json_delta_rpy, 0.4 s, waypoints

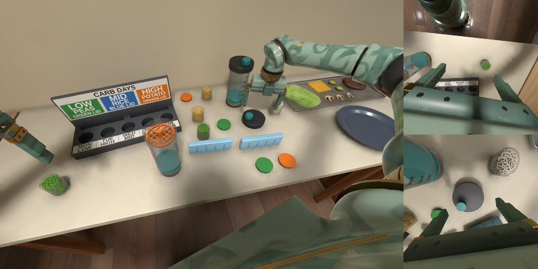R 479 -464 93, 0 -1 -100, -58 -82 1, 110. L 427 217 259, 0 0 -100, 37 93 0, 110. Base. Head -26 51. Camera 127 -34 530, 56 -28 -78, -44 -90 0

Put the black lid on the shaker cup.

{"right": {"position": {"x": 3.9, "y": 6.3, "z": -42.6}}, "left": {"position": {"x": 0.0, "y": -0.1, "z": -0.1}, "rotation": {"roll": 0.1, "pitch": 0.0, "yaw": 0.0}}, "base": {"forward": 0.0, "left": -0.1, "turn_left": 0.0}}
